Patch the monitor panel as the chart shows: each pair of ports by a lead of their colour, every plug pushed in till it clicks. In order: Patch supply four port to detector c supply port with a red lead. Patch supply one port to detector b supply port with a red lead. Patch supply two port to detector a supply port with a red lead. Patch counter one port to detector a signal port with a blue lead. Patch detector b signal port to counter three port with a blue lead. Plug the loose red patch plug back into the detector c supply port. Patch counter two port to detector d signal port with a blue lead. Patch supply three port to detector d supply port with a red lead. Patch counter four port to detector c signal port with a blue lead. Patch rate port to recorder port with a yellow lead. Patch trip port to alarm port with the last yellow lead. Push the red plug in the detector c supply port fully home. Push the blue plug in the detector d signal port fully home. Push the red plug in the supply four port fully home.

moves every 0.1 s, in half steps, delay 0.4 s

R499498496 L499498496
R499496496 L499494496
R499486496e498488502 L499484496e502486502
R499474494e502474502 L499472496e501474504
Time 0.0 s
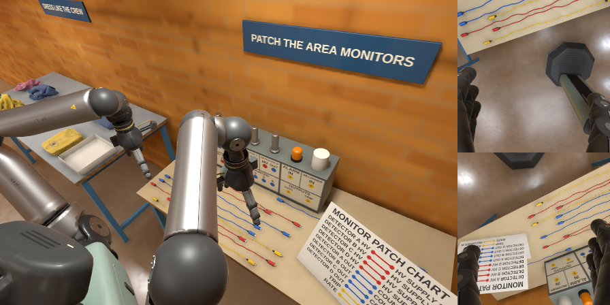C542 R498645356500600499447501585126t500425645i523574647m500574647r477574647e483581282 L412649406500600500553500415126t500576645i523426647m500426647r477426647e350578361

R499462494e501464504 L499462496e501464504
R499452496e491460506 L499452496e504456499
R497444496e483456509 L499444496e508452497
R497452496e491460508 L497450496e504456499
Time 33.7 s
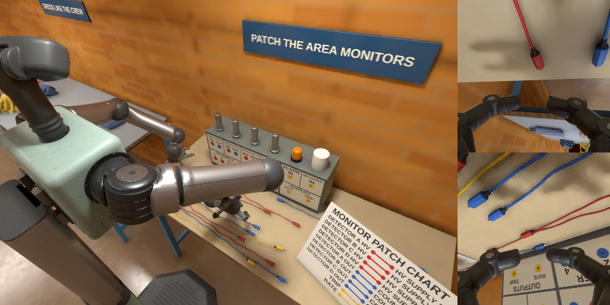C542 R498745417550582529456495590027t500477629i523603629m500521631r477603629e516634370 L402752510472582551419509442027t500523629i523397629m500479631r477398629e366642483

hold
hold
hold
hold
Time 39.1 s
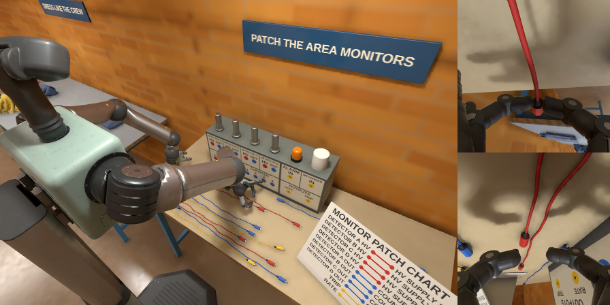C542 R509757439556582487533492594027t500477629i523603629m500521631r477603629e489653393 L399758515481582554411509455008t500518629i523413641m500492631r477421645e362642485

Li500501500
Li500502501
Li500505502
hold
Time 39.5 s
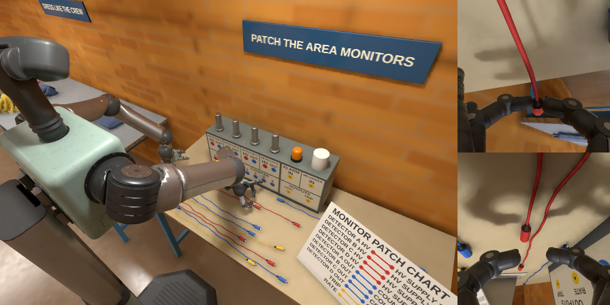C542 R509757439556582488533491594027t500477629i523603629m500521631r477603629e489653393 L396756517486582556407509465008t500518629i523416643m500492632r477422645e357638487

L499498496
R501498496 Li500503501
L499498496
hold
hold
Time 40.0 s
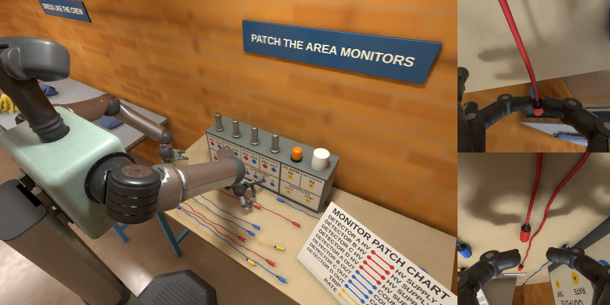C542 R509757439556582488533491594027t500477629i523603629m500521631r477603629e490653393 L396756517486582556407509464008t500518629i523420644m500492632r477423645e357639487

R501512496500498500500
R505524493500496500500
R505530493502496500500
R505530495502496500500
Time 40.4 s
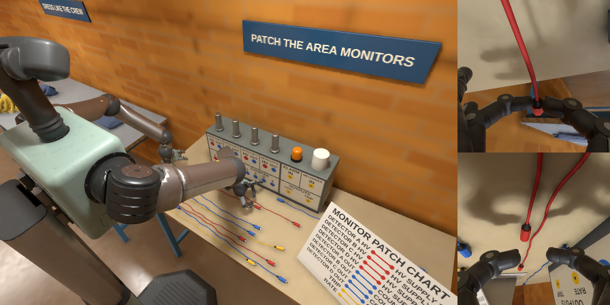C542 R510757439556582488533491594027t500477629i523603629m500521631r477603629e490653392 L396756517486582556407509464008t500518629i523422645m500492632r477423645e357639487

R503526495
R501522496
R499518496
R500514498
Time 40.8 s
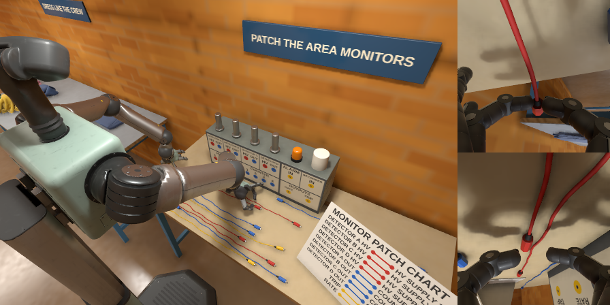C542 R511763438557582489531491595027t500477629i523603629m500521631r477603629e489655392 L396756517486582556407509464008t500518629i523423645m500492632r477423645e357639487

hold
hold
hold
R498506498t500501501m500498500
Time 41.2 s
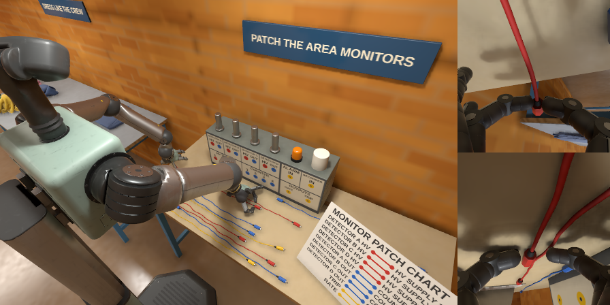C542 R511768438557582489530491595027t500477629i523603629m500521631r477603629e486658392 L396756517486582556407509464008t500518629i523423645m500492632r477423645e357639487

R498508498t500504501m500495500
Rm500495500
Rt500504501m500495500
Rm500495500
Rt500503501m500495500
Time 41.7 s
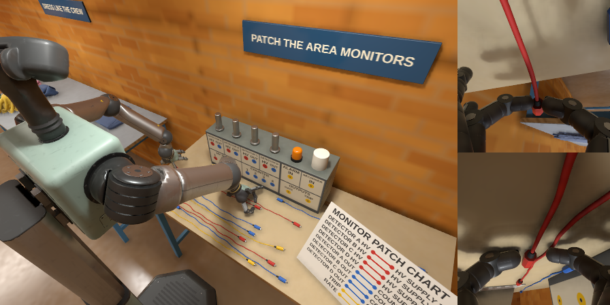C542 R511768438557582489530492595026t500477628i523603629m500521631r477603629e486658392 L396756517486582556407509464008t500518629i523423645m500492632r477423645e357639487

Rt500503501m500495500
Rt500504501m500495500
Rm500495500
Rt500505501m500495500
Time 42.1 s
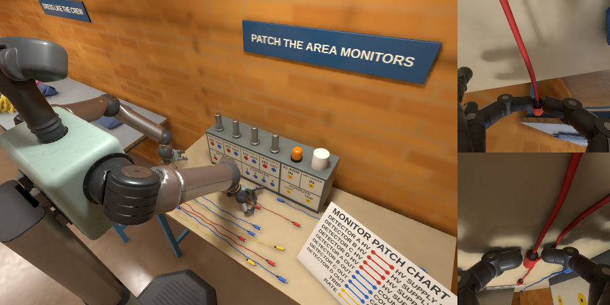C542 R511768437557582489530492595019t500479628i523603629m500515631r477603629e486658392 L395756517486582556407509465008t500518629i523423645m500492632r477423645e357639487

Rt500505501m500495500
Rt500500501m500499499
Rt500502499i500498502m500496496r500498502
Rt500504498i500495504m500493494r500494505
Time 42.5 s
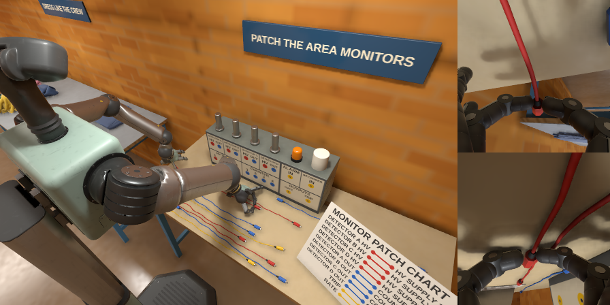C542 R511768438557582489530492595011t500480628i523603629m500509631r477603629e486658392 L395756517486582556407509464008t500518629i523423645m500492632r477423645e357639487

Rt500507498i500494505m500490494 L502498498
Rt500513495i500494505m500482488r500494505 L512496490502504500500
Rt500518490i500494505m500475480r500494505 L527496481500510500500
Rt500519489i500494505m500474478r500494505 L547494467500518502500e532498495
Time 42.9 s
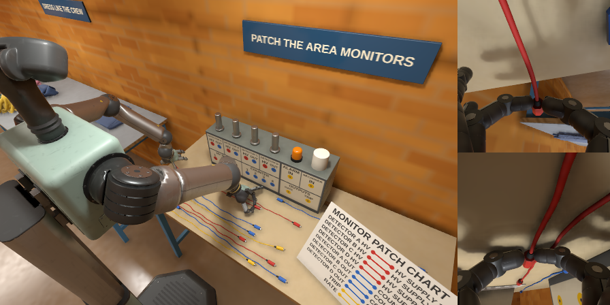C542 R511768438557582489530492595009t500481628i523603629m500508631r477603629e486658392 L395756517486582556407509464008t500518629i523423645m500492632r477423645e357639487

Rt500521488i500494505m500473477r500493505 L565492454500526502500e543498490
R498500498i500494505r500494504 L579492444500530502500e549498489
R498490498500500500500m500473478 L583490443500530502500e551500487
R493476495500492498500i500494505m500472477r500496502 L587490440500532500500e552498485
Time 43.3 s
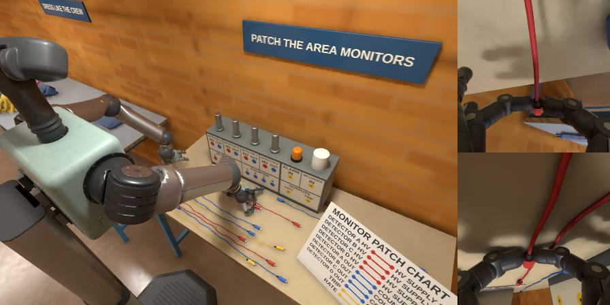C542 R511768438557582490530491595009t500480628i523601631m500507630r477596635e486658392 L398756515488582556406509468008t500518629i523423645m500492632r477423645e358639487

R485460495500484498500t500520486i500494505r500496502 L587488438500534500500e552496483
R480448489500472500500t500518488i500493505m500475480r500495503 L584488437500534500500e553498479
R479442485500460500500t500514491i500493505m500480485r500493503 L586490434500534500500e541510479
R490446479498454498500t500515490m500478484r500495503e563450467 L585490439500532502500e537512477
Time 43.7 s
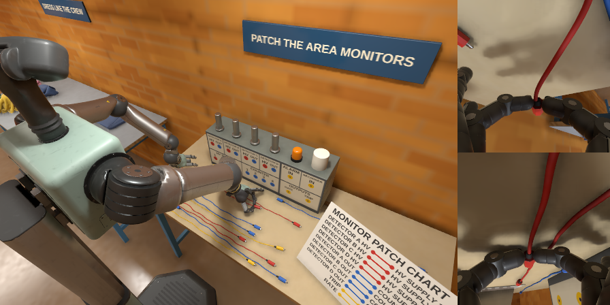C542 R511767438557582490530491595008t500481629i523598633m500507631r477589640e487658391 L414754504499582558401507488008t500518629i523423645m500492632r477423645e368639485

R500450476498452498500t500517489m500476481e564442462 L585490439500532502500e547504476
R505452473498450500500t500518488i500499500m500474479r500497501 L587490440500534500500e556492472
R507456468498450500500t500520486m500472476r500499500 L587490440500534500500e556490470
R509456470498450498500i500501499 L585488439500534500500e553490468
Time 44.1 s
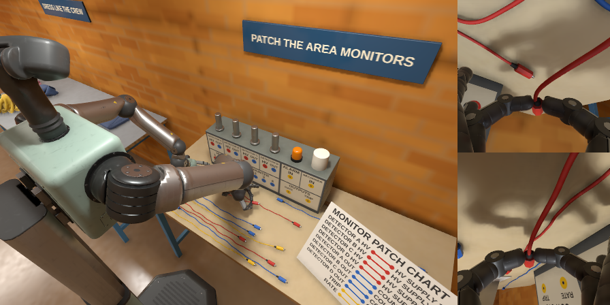C542 R507757437558582502509490599008t500482630i523590639m500507631r477583643e498651386 L434752491514582556401507514008t500518629i523423645m500492632r477423645e378639481

R507456468498450498500r500499500e556436425 L585490439500534500500e551492467
R507456468498450500500e551446406 L579498454500530500500e537506469
R509456468498450500500e543448397 L578506470500526500500e529516469
R507456472500450498500e532456395 L562516495500518498500t500488493m500517488e520522472
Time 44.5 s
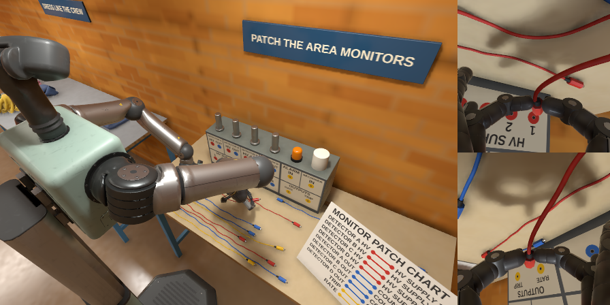C542 R508747432554581522473492596008t500482629i523585642m500507632r477578645e512637376 L453751478526582551407506537008t500518629i523423645m500492632r477423645e389638475

R506458475500454498500e522470395 L546524518500510498500t500486492m500520486e506530479
R505466481500464500500e511486411 L525524528t500484490m500522483e501530484
R504476489500474500500e504496430 L515520526t500483489m500525481
R501488494500486498500t500519487m500473478 L507508515
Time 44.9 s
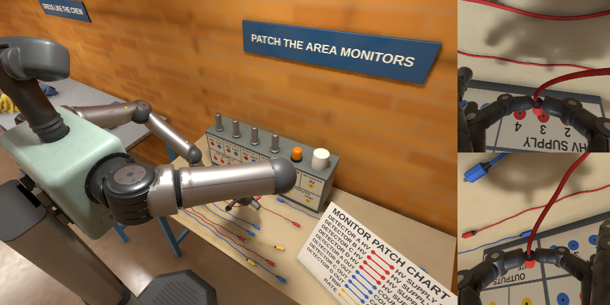C542 R510738425542582539439494579008t500482630i523584643m500507632r477577645e523624357 L472751468536582545418505557008t500518629i523423645m500492632r477423645e398639468

Rt500516489i500503498m500477483r500498501 L499502504t500487491i500503501m500520485r500503501
R496498501502498500500t500512492i500502499m500482488r500496502 L496500501t500490494i500503502m500515490
Rt500510493i500503498m500485490r500497501 Li500501501r500501501
R498498498i500504497r500499500 Lr500499500
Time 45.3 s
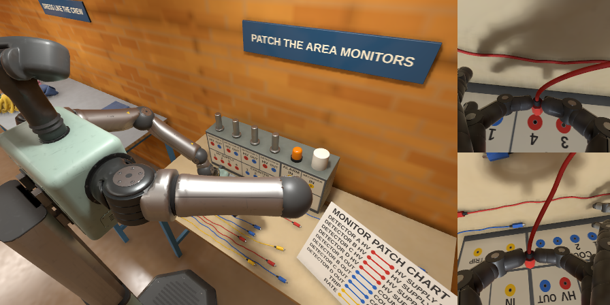C542 R511731421531582548420494560008t500482630i523584643m500507632r477577645e526620338 L480756472538582543421505561008t500518629i523423645m500492632r477423645e399644464

Rt500510494r500502499
Li500499499r500499499
L496498501
L494498503
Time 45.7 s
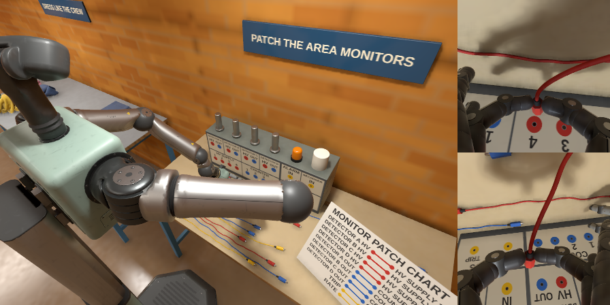C542 R511731421530582550419495558008t500482629i523584643m500508632r477575646e526620336 L480756473538582543421505561008t500518629i523425646m500492632r477425646e399644464

hold
R496498501
hold
hold
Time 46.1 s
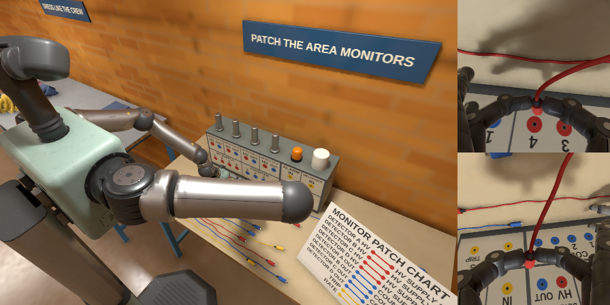C542 R511731421530582550419494558008t500482629i523583644m500508632r477576646e526620336 L480756473538582543421505561008t500518629i523424646m500492632r477424645e399644464

L506490509500506500500
L514484520498512502500e495492509
L515484526498514502500e490498512
L514486524498510500500
